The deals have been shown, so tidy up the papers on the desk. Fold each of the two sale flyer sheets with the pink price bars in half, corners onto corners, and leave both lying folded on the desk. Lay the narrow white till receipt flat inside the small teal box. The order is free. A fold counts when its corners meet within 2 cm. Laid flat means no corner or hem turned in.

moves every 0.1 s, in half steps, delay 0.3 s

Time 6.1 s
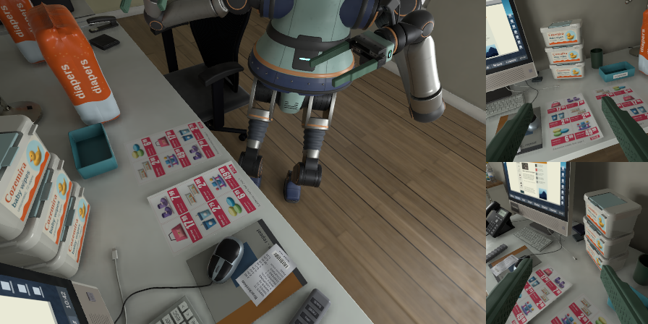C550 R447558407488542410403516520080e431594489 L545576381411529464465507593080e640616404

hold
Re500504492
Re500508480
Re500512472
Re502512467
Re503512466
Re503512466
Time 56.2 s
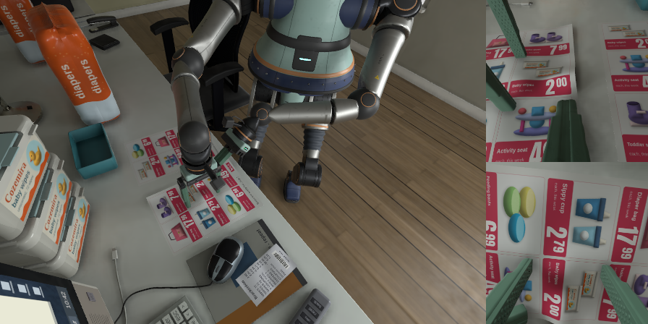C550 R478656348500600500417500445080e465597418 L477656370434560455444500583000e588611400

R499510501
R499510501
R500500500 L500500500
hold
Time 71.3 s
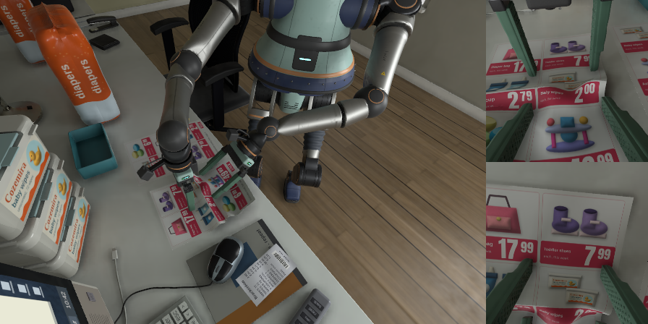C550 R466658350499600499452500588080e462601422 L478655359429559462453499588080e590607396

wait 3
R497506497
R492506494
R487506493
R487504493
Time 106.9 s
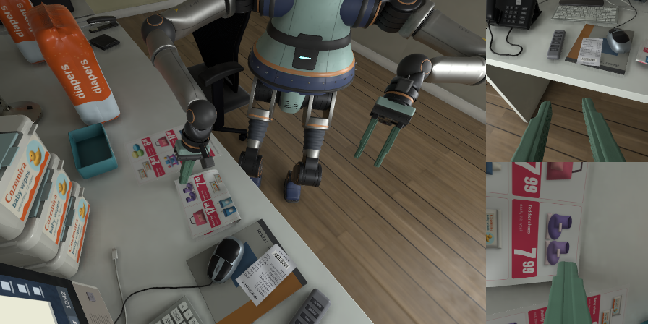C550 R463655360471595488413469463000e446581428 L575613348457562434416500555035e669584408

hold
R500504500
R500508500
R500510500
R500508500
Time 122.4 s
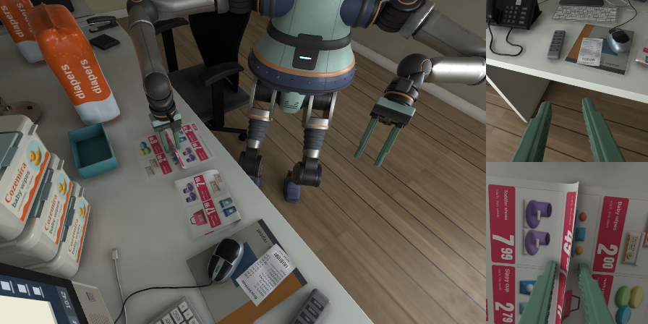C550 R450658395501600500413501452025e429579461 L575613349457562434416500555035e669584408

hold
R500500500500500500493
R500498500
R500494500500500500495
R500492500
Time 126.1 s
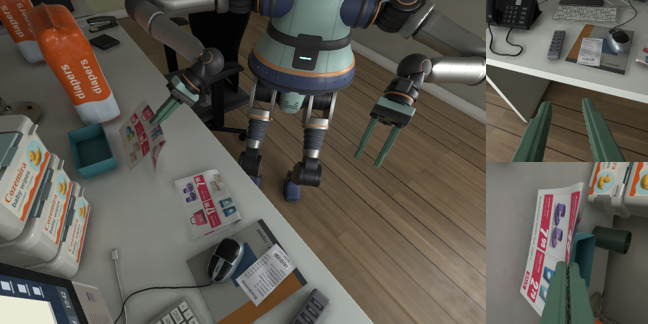C550 R441627390431562462446421470002e429576458 L575613348457562434416500555035e669584408

R537524520
R542522523501500501500
R547526524
R544528524e514512466
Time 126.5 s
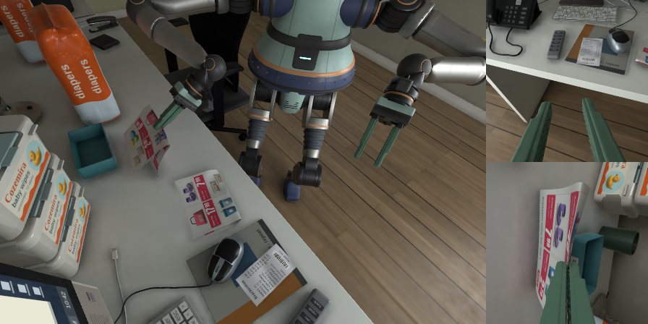C550 R443633391431562462446421470002e430578457 L575613348457562434416500555035e669584408

R539534523501500499500e517506463
R537536520e514508466
R531538517503500497500e520510466
R528538514501500496500e519504468
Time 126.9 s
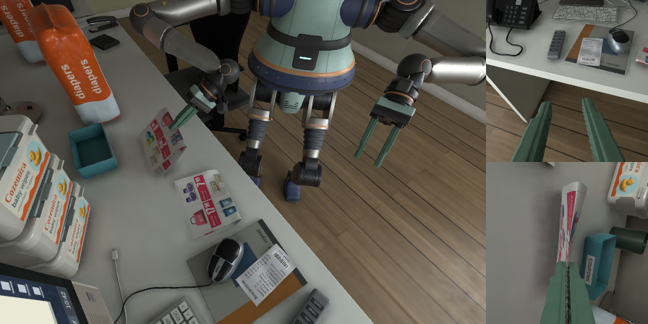C550 R452637396431562462446421470002e433582451 L575613348457562434416500555035e669584408

R523538511e516502470
R518536510500500497500e516502473
R516530507501500499500e513506479
R511524506501500499511e513504482
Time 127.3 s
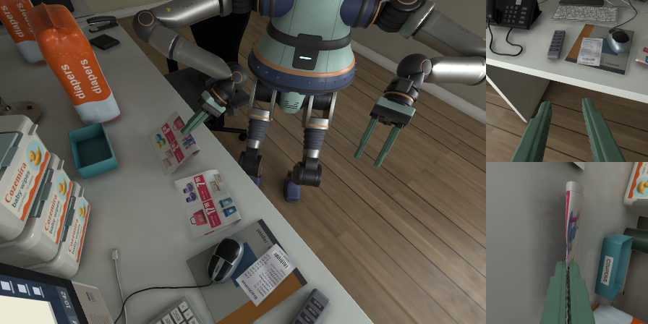C550 R460646401432563463445423469002e436584443 L575613348457562434416500555035e669584408

R506510503e507496487
R504496501500500500511e501492493
R514492509503500497500e503492492
R524488513504500493504e506488489
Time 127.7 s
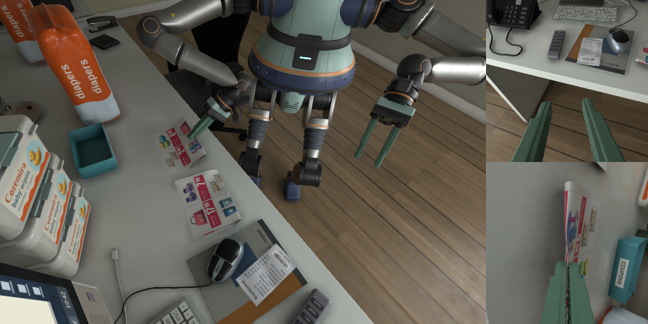C550 R463652402433564463444423469002e440585438 L575613348457562434416500555035e669584408

R527480513506500489500e500480494
R521470507509500483505
R510458499513502476500
R503446492516502470505
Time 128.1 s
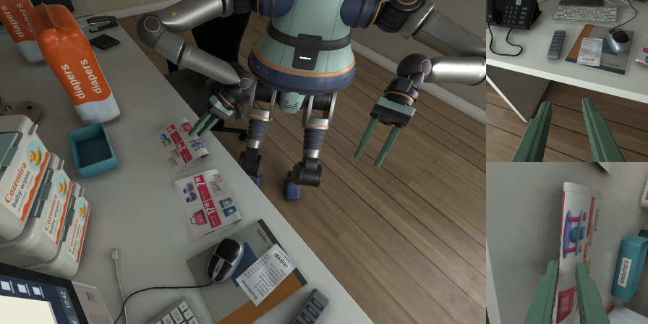C550 R466652404435567464442425467020e441583436 L575613348457562434416500555035e669584408

R500438489519500468500
R501442490517500469500
R501464493509500480500
R500488497
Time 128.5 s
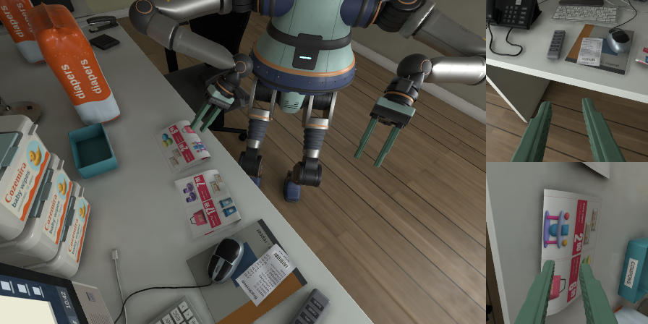C550 R469643404446579471430439462030e435574442 L575613348457562434416500555035e669584408

hold
hold
R500502500 L500502500
R500512500e501508499 L500512500e500512500
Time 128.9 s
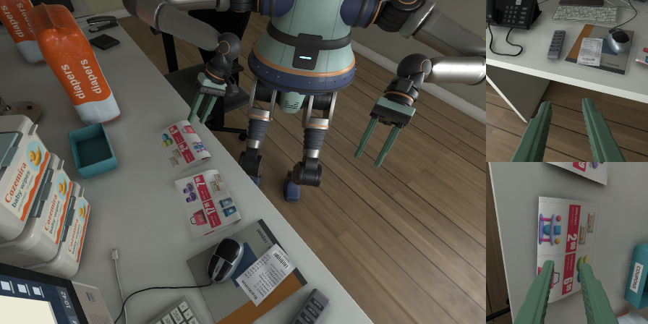C550 R469634403459588477423453457030e432569450 L575613349457562434416500555035e669584408

R500528500e501524499 L500528500e500530500
R500542500e500540500 L500542500e500542500
R500548500e500546500 L500548500e500546500
R500550500e500548500 L500550500e500546500
R499542499e500544500 L500542500e500544500
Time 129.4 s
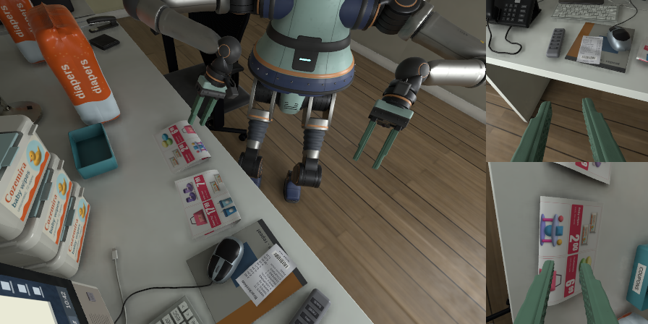C550 R469638403459588477423453457030e432571450 L575616349457562434416500555035e669587408

R500528500e499534501 L500528500e499536499
R500512500 L500512500
R500502500
hold
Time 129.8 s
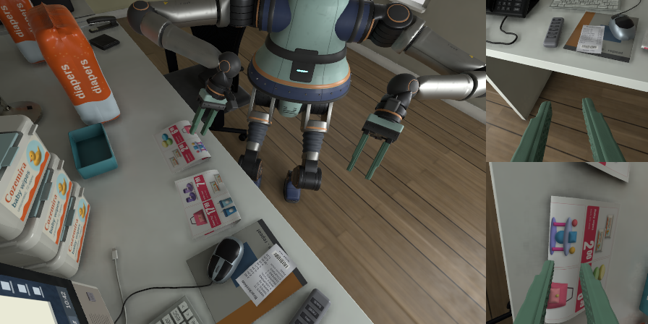C550 R469648403459588477423453457030e432581449 L575626348457562434416500554035e669597408

hold
hold
R490500518506500492492
R481500535510500482480
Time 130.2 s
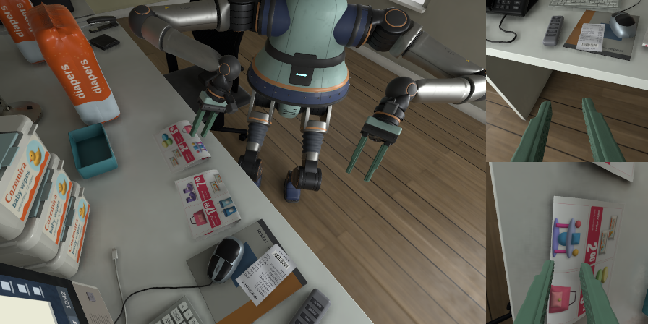C550 R469649403459588477423453457030e432583450 L575628348457561434416500555035e669599408

R474500548513500476500
R471500554514500472484 L500500500
R471502554514500472500
R474506548513500476500
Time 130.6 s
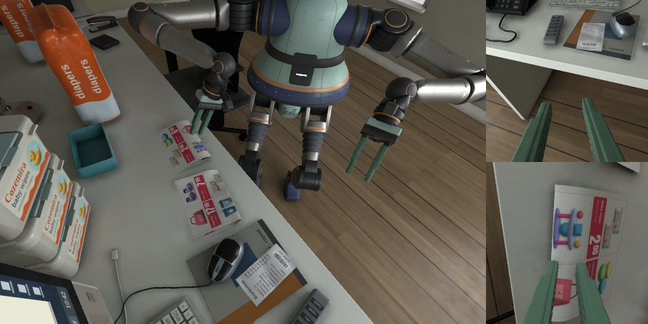C550 R467649406464591481420459456016e429583457 L575628348457562434416500555035e669599408

R484522527509498486500
R494534508
R499534501
R501526501
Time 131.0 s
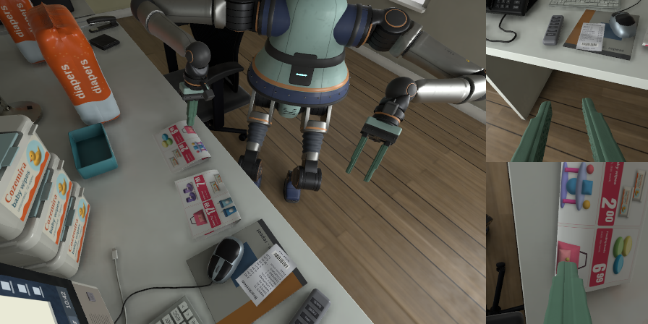C550 R462650416481598490414478453000e426584478 L575628349457562434416500555035e669599408

R500516500
R499510499
R500506500
R501498501
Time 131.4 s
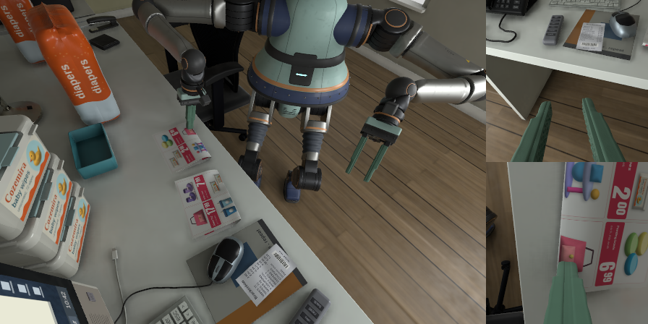C550 R460656419485599492414483452000e426585479 L575628348457562434416500555035e669599408

R501480501
R501458496
R514460472497502503500
R530476448497500506500
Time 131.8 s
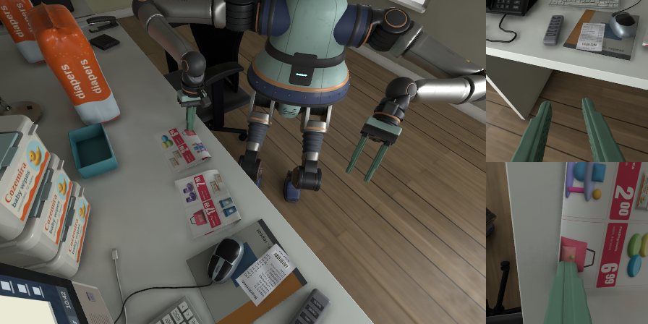C550 R460658419485599492414483452000e426585479 L575628348457561434416500555035e669599408

R540488427497500508500
R543494418497500508500e520486387
R546496415494500508500e532486387
R544498420494500508500e536490400
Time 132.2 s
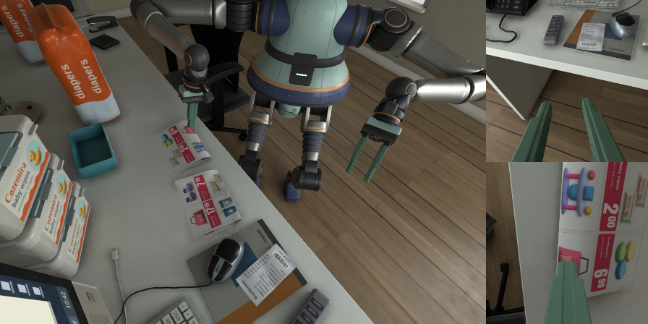C550 R464650413483598491414481452000e426584472 L575628348457562434416500554035e669599408

R533512445
R517528472499500501500
R504534490
R500530497
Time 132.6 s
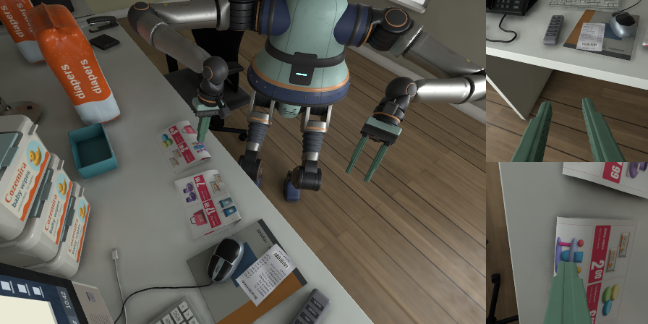C550 R473649395477596488416474453000e433581448 L575628348457562434416500554035e669598408

R499522499
R500516500
R500510500
R500498500
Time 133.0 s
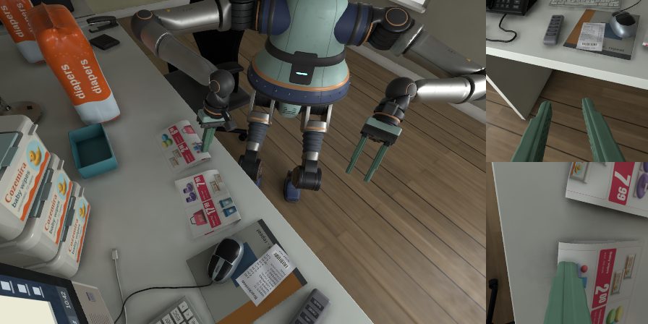C550 R475655391476596488416473453000e435584443 L575628348457562434416500554035e669598408

R501476501
R500450500
R500436500
R500440500
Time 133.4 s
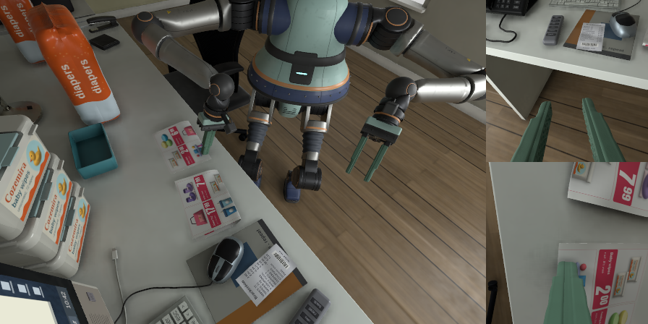C550 R475657391476596488416473453000e435585443 L575628348457562434416500555035e669598408

R500462500
R500486500
hold
hold
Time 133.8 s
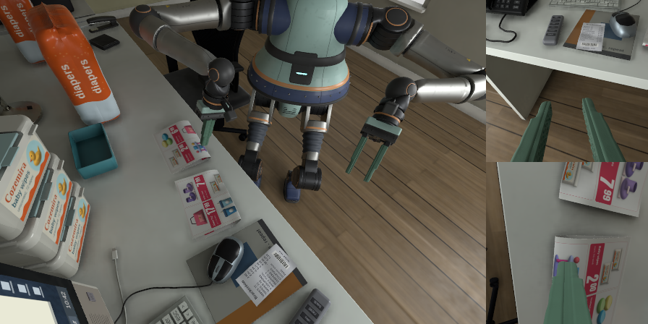C550 R475645391476596487416473453000e434580444 L575628348457562434416500555035e669598408

R516496485492494500510 L477504480500500500496
R530492468482488501512 L452510457500502500490
R540488455476482501500 L434514442
R544484451475480500509 L428512436500502500494
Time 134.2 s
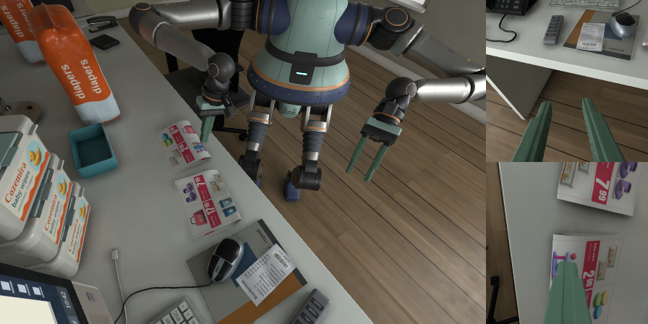C550 R475644391476596488416473453000e434580444 L575628348457562434416500555035e669598408

R548482449472480500500 L423514433
R550484448472480500507 L423514430500502500495e417508453
R548484449472480500500 L424514432e417502459
R548482449472478500507 L421514432499502501495
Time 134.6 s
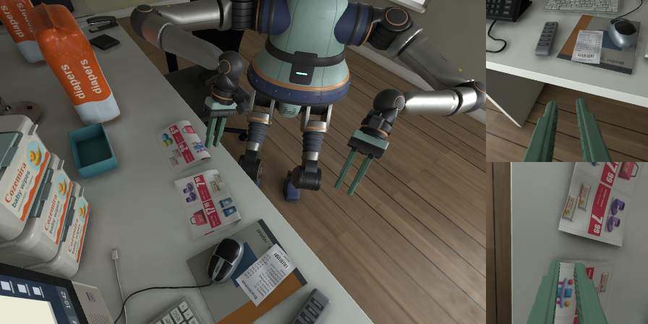C550 R483641383478593470422465449018e437580440 L562630337456562435417500556019e656603398

R548482449473478501500 L421514432
R550482448473480501507 L424514432500502500500
R551482449470480501500 L425514433
R548482452472480500505e511504483 L428518436499502501492
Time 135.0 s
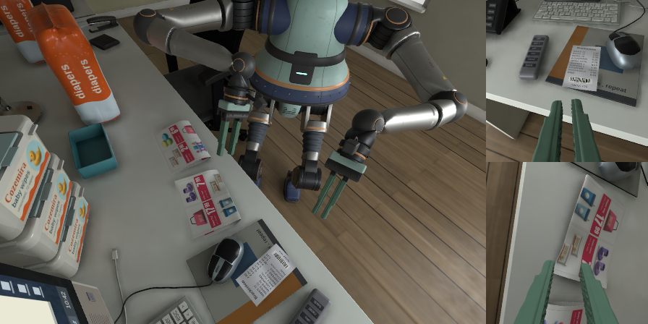C550 R494637372485584448430454446032e440581435 L545634322455562435418500557009e637605389

R543482458475480500500 L437524444
R536484465479484501500 L448532456
R521492482489492500500 L462544470
L473548479
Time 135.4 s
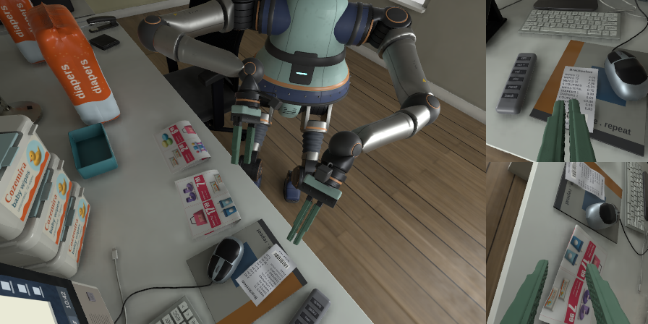C550 R504634362492573432438443446044e443582430 L530636309455562436418500558004e616603385

R501500499 L479548484
L483538489499500499500
L490522493
L497508497500500500500
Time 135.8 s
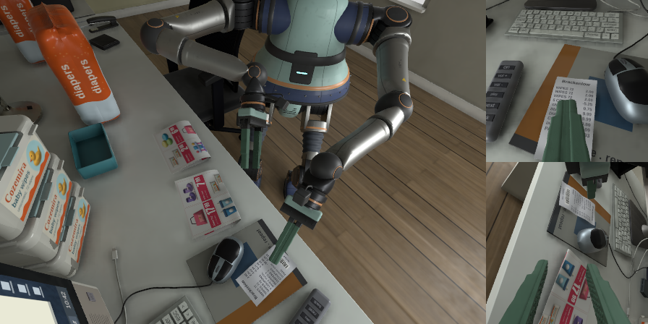C550 R510631356499564423442437448045e445583429 L519645300454562436419500558000e600604386

hold
hold
hold
L501504499
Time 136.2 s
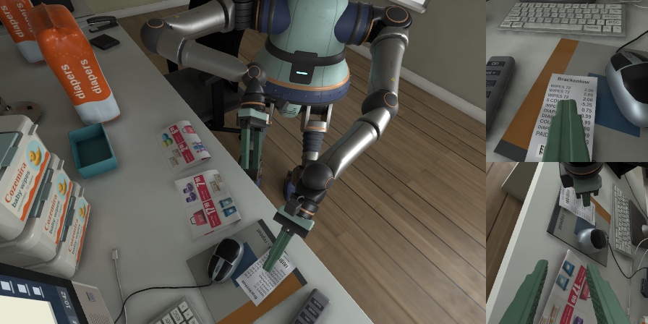C550 R510631356499564423442437448045e445583429 L517651299454562436419500558000e594605388

L500508500
L499510501
L500510500
L500510500
L500510500
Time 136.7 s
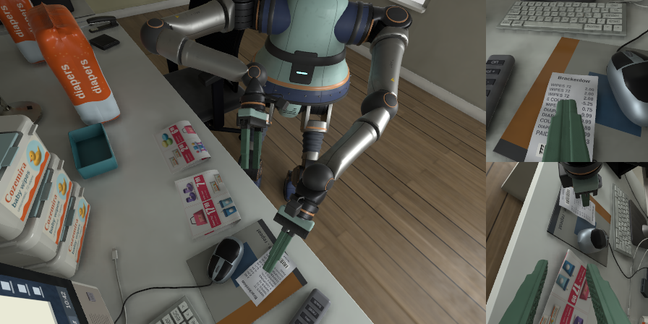C550 R510631356499564423442437448045e445583429 L517651299454562436419500558000e593605388

L500510500
L500510500
L500510500
L500500500
